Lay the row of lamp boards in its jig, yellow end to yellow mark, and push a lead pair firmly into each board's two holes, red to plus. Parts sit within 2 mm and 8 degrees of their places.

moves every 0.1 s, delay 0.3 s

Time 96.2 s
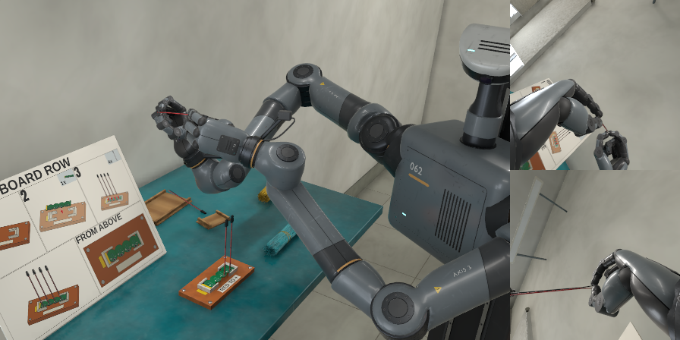C525 R450607552440444443477444579000t517538607i524551608m506544566r487542559e537606612 L473602528443497582579528555000t516462623i524448625m506456569r487460561e571656446

Rt500499500i500501500
Rt500498500i500502500 Lm500499498r500499498
Rt500497500i500503500
Rt500496500i500504500
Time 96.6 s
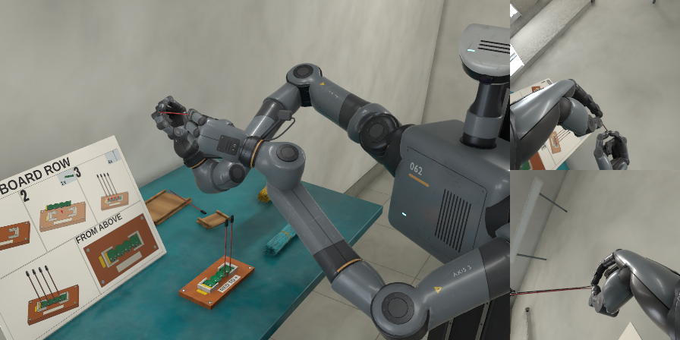C525 R450607552440444443477444579000t517538608i524551609m506544566r487542559e537606612 L473602528443497582579528555000t516462623i524448625m506456565r487459558e571656446

Rt501491500i501510500m500500503r500499503
Rt501493500i501510500m500500506r500499505
Rm500500506r500499505
Rt500499500m500500505r500500504
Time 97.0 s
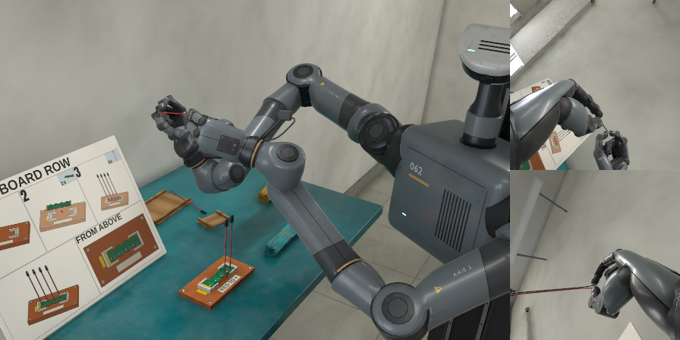C525 R450607552440444443477444579000t516534608i525555608m506544567r487542560e537606612 L473602528443497582579528555000t516462623i524448625m506455564r486458556e571656446

R495501505
R487504513501499500500
R483507517502497500500t500501500m500500501r500500501
R484508517504495501500t500503499i500497499m500500499r500500499
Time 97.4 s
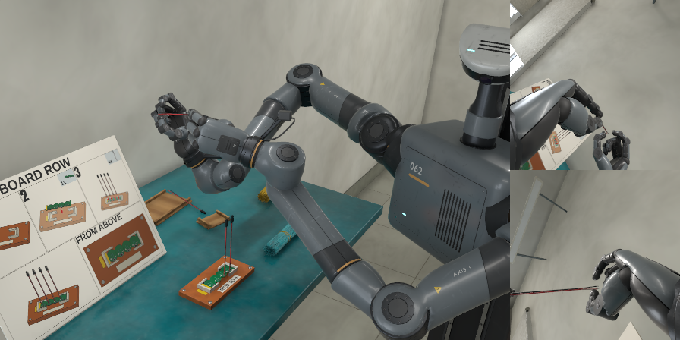C525 R450607552440444443477444579009t517528608i526564608m506544573r487540565e537606612 L473603528443497582579528555000t516462623i524448625m506455564r486458556e571656446

R487508513506492501500t500501500i500500501m500500501r500500501 L500504497496500498500
R491508509509489501500t500502499i500498499m500500499r500500499 L501511492490500496500
R494508507511488500500t501504499i500497499m500500497r500500497 L501516489485499494500
R496508507512488499500t500499500i500499500m500500501r500500501 L501518488483500492500
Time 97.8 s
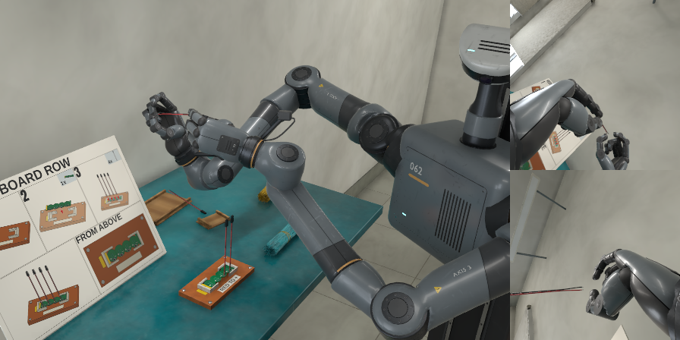C525 R444610557443445439475441576008t517529607i525564608m506544574r487541566e536608612 L473603528443497582579528555000t516462623i524448625m506455564r486458556e571656446

R497509509513488498500t500501500i500499500m500500501r500500501 L502518488483501492500e497473470
R498510511514488497500t499499501i500501501m500500502r500500502 L503517489484502492500e498471471
R499512512515489495500t500501500i500499500 L503516489484503492500t503492498i499509496r500499500
R500513513514490494500t500499501i500501501 L503516488484504492500
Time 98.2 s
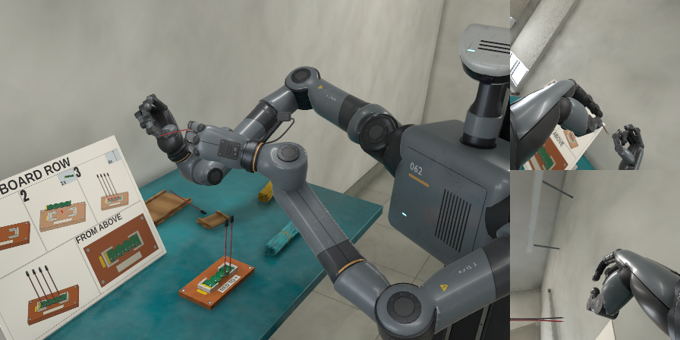C525 R441613560456455422463430561004t518532606i525561608m506544573r487541565e537609612 L474609524444518581581530550000t516462623i524448625m506455564r486458556e570649435

R500513514514491494500 L504516488484504492500
R501515515515491494500 L504516489484505492500
R501516517515491493500 L504516489484506492500
R502517517515492492500 L504517488484506491500e502464486
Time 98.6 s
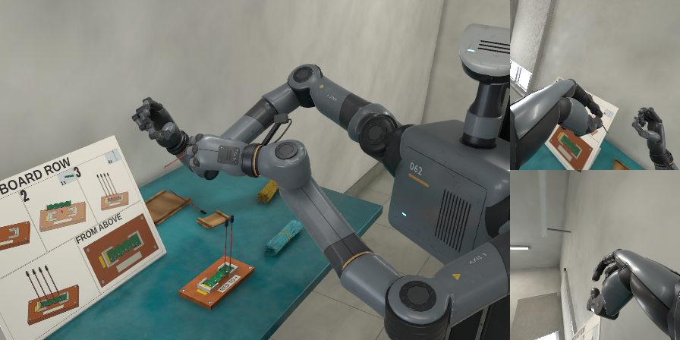C525 R440620565470478407450421535005t517531607i525561609m506544575r487541567e539607614 L475619519452545575587531538000t516463623i524448625m506455564r486457556e570635422

R503518517514492492500 L504517488484505491500
R504520518514492492500 L504517488485505491500
R505522518515493492500 L504517488486506490500
R505523517515493492500 L504517487486505489500
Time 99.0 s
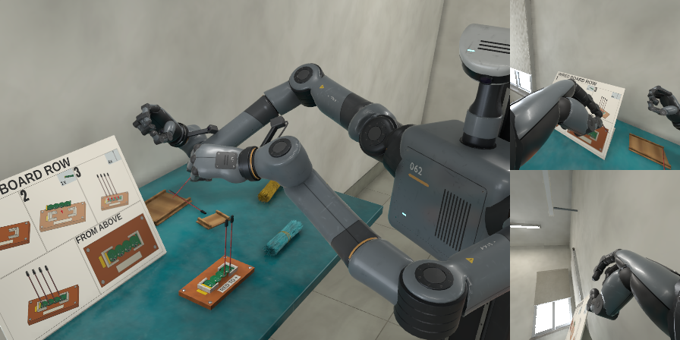C525 R441628572482502402439421509006t517530608i525562609m506544575r487541567e540608614 L478627514465567565594526524000t516463623i524448625m506455564r486457556e571621417

R505523516515494492500 L505517487486505489500
R505524516515495492500 L505515487486505489500
R506524517516495492500 L506515487487505488500e499479505
R506523516516496493500 L507515488488505487500
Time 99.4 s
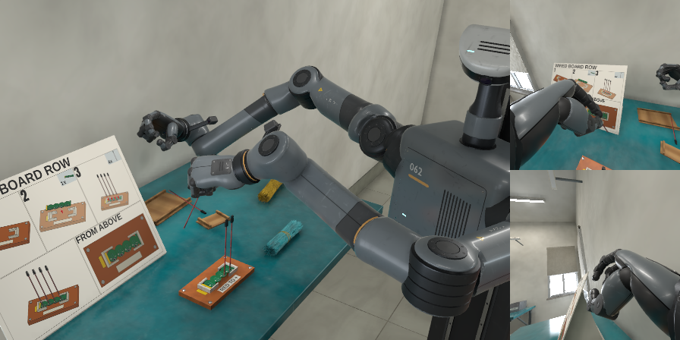C525 R443638579495525403431429485006t517530608i525562609m506544575r487541567e539610614 L480635508481583552598515512000t516463623i524448625m506455564r486457556e571611416

R506523515517498493500 L508514490489505488500
R506522514517499493500 L509513495491504490500t504491497
R506520514517500494500 L509512500494503493500
R506519514518501494500 L509513507496502496500
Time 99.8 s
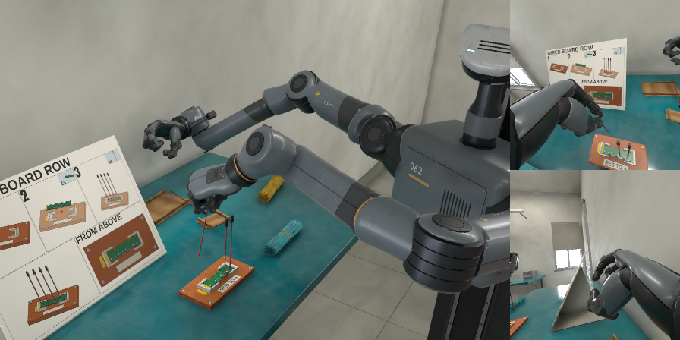C525 R446650586504548412426443465006t517530608i525562609m506544575r487541567e538612614 L484642503501593537600498503000t516463623i524448625m506455564r486457556e571605419

R506518513518502494500 L508510508498501497500
R505516512517503495500 L504504505
R505516512517504496500 L501500501
R504515512518505496500
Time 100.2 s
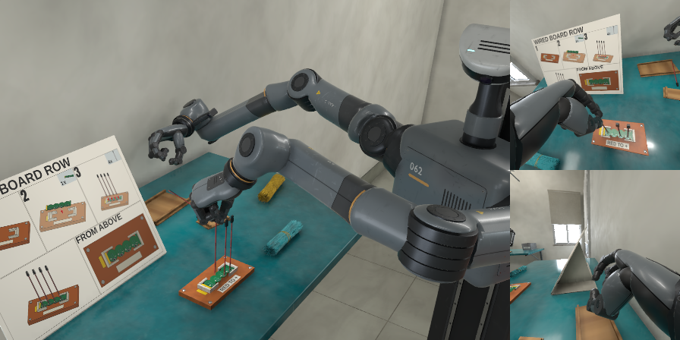C525 R448659592508566425421458454006t517530608i525562609m506544575r487541567e539610615 L488647503511595530599489499000t517462623i524448625m506455564r486457556e569604421

R505514512518506496500
R504513511517506497500
R504513511517506497500
R504512511517506497500
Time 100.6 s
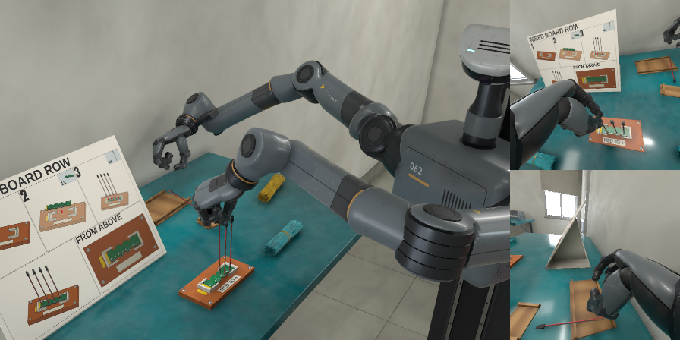C525 R449667598510582444416476451006t517530608i525562609m506544575r487541567e543605616 L489648504512595529599488499000t517462623i524448625m506455564r486457556e569605421

R504512511517507498500
R504512511517507498500
R503508508513505499500
R502503504
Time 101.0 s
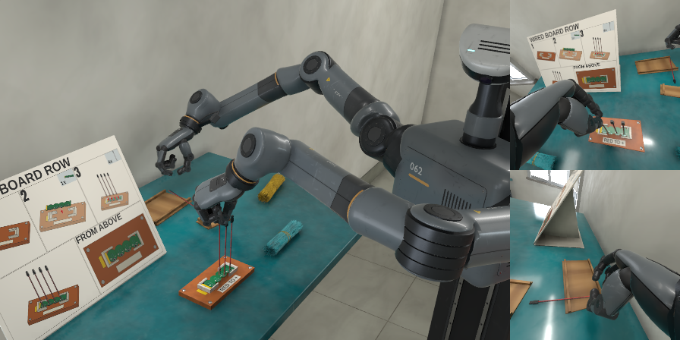C525 R451673603509594466411492455006t517530608i525562609m506544575r487541567e547598616 L489648504512595529599488499000t517462623i524448625m506455564r486457556e569605421

R501501501502501500500
hold
hold
L504505502500501502500
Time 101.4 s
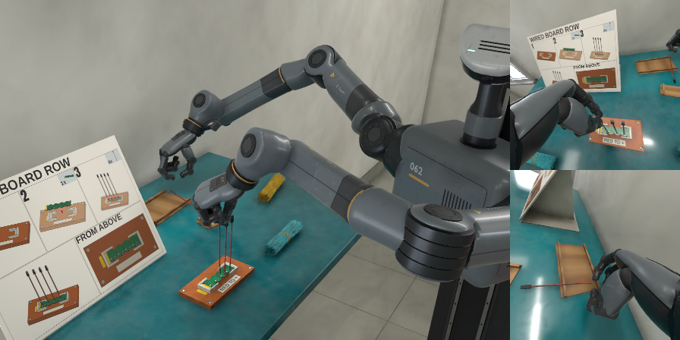C525 R452677607509598483408501461006t517530608i525562609m506544575r487541567e549595616 L489648504512595529599488499000t517462623i524448625m506455564r486457556e569605421

L506510505501503504500
L505508504
L502502501500501501500
hold
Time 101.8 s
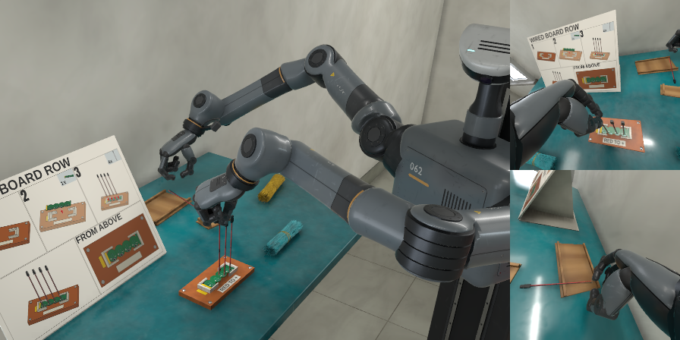C525 R452677607509598483408501461006t517530608i525562609m506544575r487541567e549595616 L490650505510595529599490498000t517462623i524448625m506455564r486457556e569606420

L500500500
hold
L499502499
L498503499
L499503499
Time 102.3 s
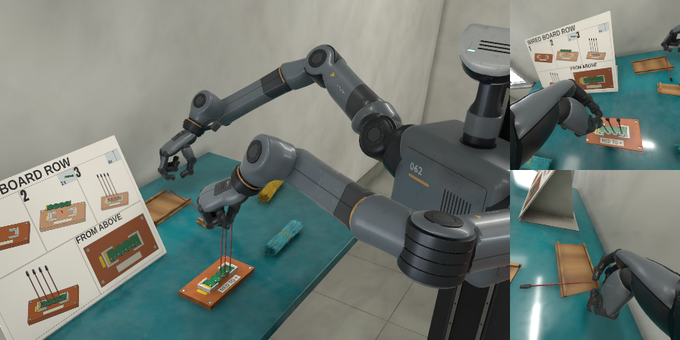C525 R452677607509598483408501461006t517530608i525562609m506544575r487541567e549595616 L490651506509595529600492496000t517462623i524448625m506455564r486457556e569606420

L500503499
L500503500
L500503500
hold
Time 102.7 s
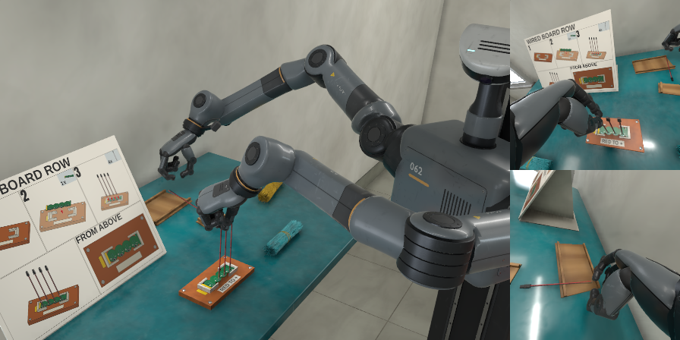C525 R452677607509598483408501461006t517530608i525562609m506544575r487541567e549595616 L490652505509595529600491496000t517462623i524448625m506455564r486457556e569607420

hold
L500502500
L500503500
L500503500
L500503500
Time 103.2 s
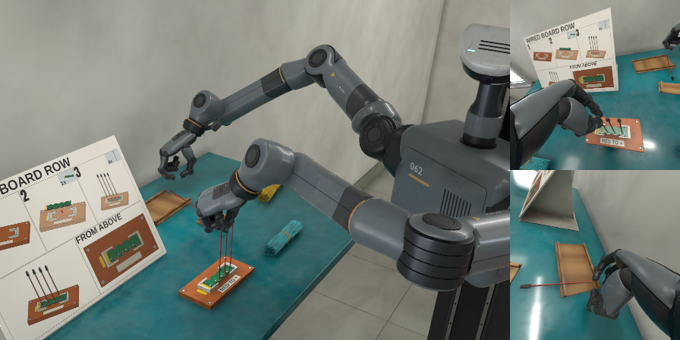C525 R452677607509598483408501461006t517530608i525562609m506544575r487541567e549595616 L490653505509595529600492496000t517462623i524448625m506455564r486457556e569608420

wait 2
L500502500
L500500500t502492497
L500499500e500495501
L500498500
L500498500
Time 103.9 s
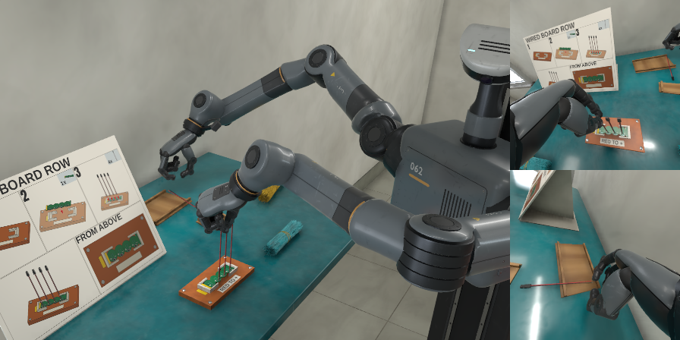C525 R452677607509598483408501461006t517530608i525562609m506544575r487541567e549595616 L490653505509595529600492496000t517463623i524448625m506455564r486457556e569608420

hold
hold
hold
R493508495 L500500500
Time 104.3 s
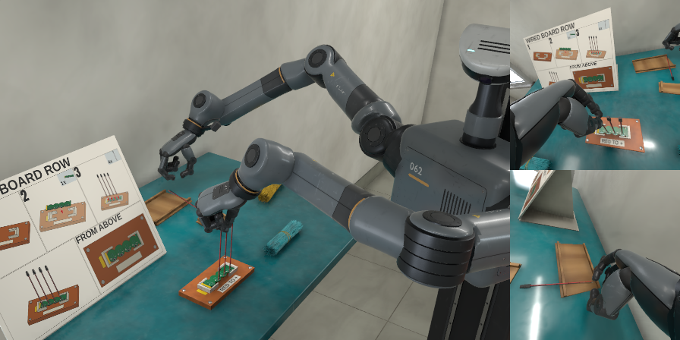C525 R452677607509598483408501461006t517530608i525562609m506544575r487541567e549595616 L489653505509595529600491496000t516463623i524448625m506455564r486457556e569606420

R487516491 L500501500t502493498i500507497
R487518492 Lt501498499i500502499
R491515495 Lt500501500i500499500
R496511497 Lt500501500i500499500
R499508498 Lt500502500i500498500
